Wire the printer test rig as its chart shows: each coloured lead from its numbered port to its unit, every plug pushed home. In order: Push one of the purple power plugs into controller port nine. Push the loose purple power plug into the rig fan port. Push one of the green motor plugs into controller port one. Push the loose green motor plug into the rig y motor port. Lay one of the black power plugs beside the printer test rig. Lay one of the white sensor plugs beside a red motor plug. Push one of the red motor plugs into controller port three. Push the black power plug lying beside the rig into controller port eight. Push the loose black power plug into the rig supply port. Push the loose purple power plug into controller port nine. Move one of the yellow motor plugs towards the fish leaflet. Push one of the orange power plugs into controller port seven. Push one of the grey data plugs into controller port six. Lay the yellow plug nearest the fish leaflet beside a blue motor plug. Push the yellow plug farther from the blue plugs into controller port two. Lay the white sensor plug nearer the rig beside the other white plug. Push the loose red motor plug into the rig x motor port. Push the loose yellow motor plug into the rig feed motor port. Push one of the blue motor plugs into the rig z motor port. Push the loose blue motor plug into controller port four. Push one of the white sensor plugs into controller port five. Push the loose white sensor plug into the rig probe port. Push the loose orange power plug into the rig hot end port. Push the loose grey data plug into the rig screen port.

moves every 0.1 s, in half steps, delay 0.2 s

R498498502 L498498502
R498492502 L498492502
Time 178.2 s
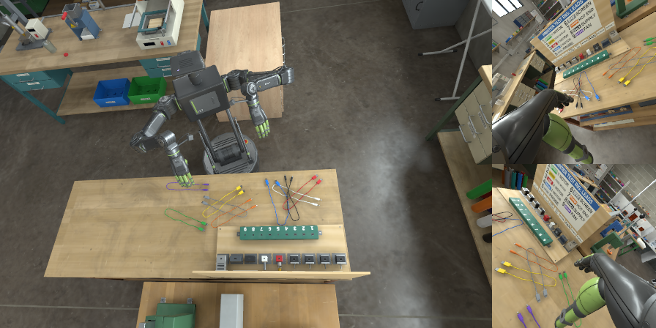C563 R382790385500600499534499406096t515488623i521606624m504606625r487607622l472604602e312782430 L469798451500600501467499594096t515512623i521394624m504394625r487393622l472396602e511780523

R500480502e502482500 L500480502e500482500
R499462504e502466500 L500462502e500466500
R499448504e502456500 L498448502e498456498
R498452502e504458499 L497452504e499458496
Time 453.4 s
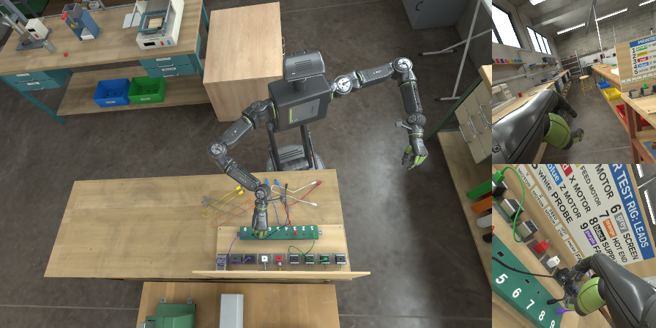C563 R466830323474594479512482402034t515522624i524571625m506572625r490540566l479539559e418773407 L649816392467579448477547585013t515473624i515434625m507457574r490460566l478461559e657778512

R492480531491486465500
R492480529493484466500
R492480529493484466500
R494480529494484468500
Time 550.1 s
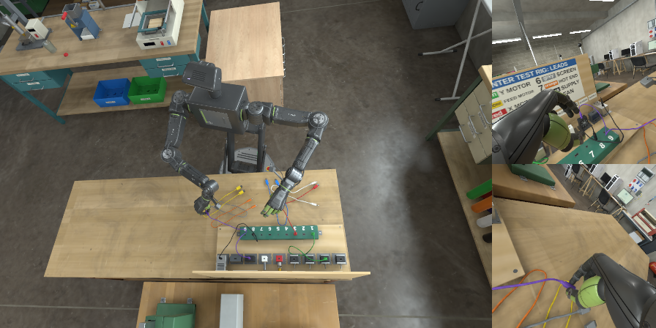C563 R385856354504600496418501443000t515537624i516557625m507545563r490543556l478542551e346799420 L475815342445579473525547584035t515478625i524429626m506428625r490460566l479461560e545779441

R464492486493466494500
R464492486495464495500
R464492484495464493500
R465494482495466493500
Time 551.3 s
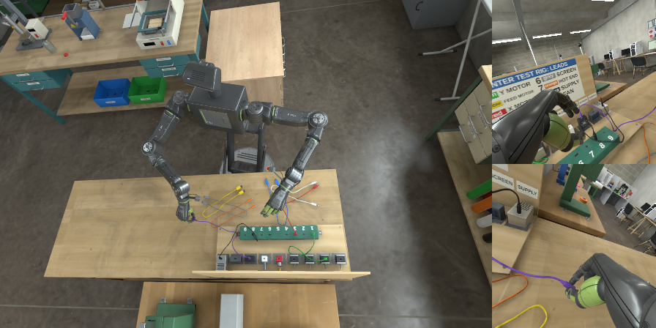C563 R369853344516599494462501408000t516537624i516557625m507545563r490543556l478542551e322797430 L475815342445579473525547585035t515478625i524429626m506428625r490460566l479461560e545779441

hold
hold
hold
R499498504
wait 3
R505478505500494492500 L476498509499502494500t500498500i500502500m500501500
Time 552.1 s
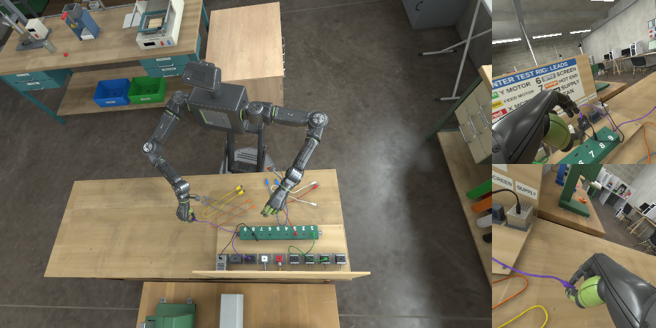C563 R369853344516598493461500408000t516537624i516557625m507545563r489543556l478542551e322797430 L475815342445579473525547585035t515478625i524429626m506428625r490460566l479461560e545779441

R509460508499490484500e482482507 L454498515501504486500t500493499i500504499m500503499r500500499l500500499
R509454508498490481500 L439500518499504484500t500498500i500502500m500501500r501500500
R507460506498488479500 L435498517497502483500t500494499i500504499m500503499r500500499
R509464506499488477500 L433500517496502481500t500499500i500502500m500503500r500500501
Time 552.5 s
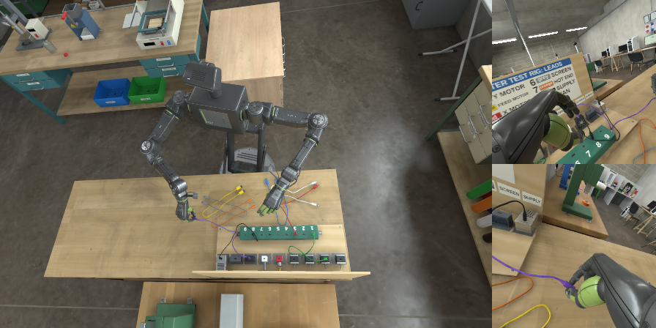C563 R371847345525597494466503406000t516537624i516557625m507545563r490543556l478542551e318794432 L467816345450583474531545584028t515474624i524432625m506430625r490460566l479461559e544779438

R513462507499486473500 L423500519494502478500t500496500m500502500r499500500
R522460511500484469500 L409500524495504474500t500501501m500502501l500500501
R530466512501482465500 L403500527494504472500t500497500i500501500m500501500l500499500e459494420
R538476516503482466500 L401500526492504472500t500501500i500500501m500501500e449494412
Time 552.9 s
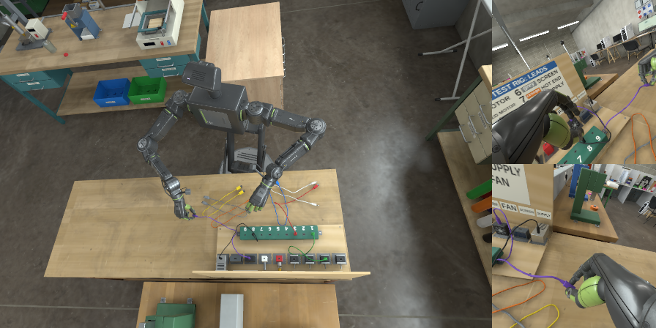C563 R374840346541591496475507403000t516537624i516557625m507545563r489543556l478542551e315794434 L454817348462588472538542582023t515471624i524434625m506432625r490460566l479461559e542779431

R541486517505484466500 L401502526489504473500e435494411
R547496518505484466500t501513495 L401506526489506473500l501500500e425494409
R548494516505484464500 L401502526489506473500i500500499e413492408
R547496518509486465500 L400504528489506473500e401490414
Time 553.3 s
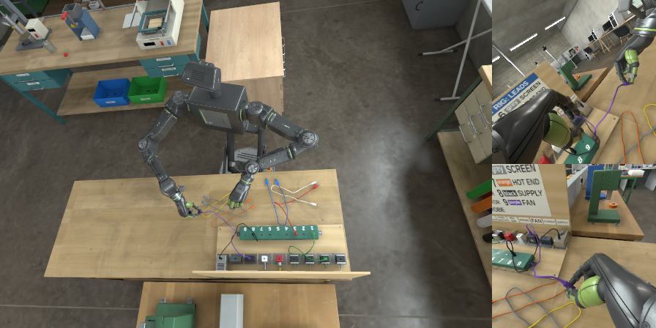C563 R385836349564576507493515401000t516537624i516557625m507545563r489543556l478542551e315799436 L431818353481592467551538577024t515472624i524433626m506434625r490460566l479460559e527778409

R545492518511486468500 L400506528489506475500e392490420
R543496517511486468500 L404510527487508475500e385492433
R529502508508488471500 L421518516486508477500
R512538509508492479500 L448544505486506477500
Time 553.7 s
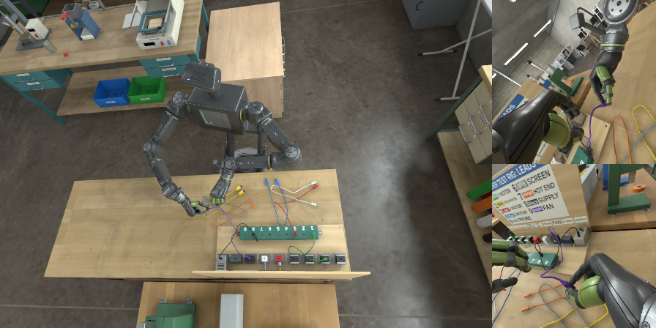C563 R396833353580557519508522403000t516537624i516557625m507545563r489543556l478542551e319806435 L410819358497591459561534571024t515472624i524434625m506434625r490460566l479461559e504775392

R503524505504496489500 L470540496491504486500
L487536493
R502500502 L499520496
L502506500
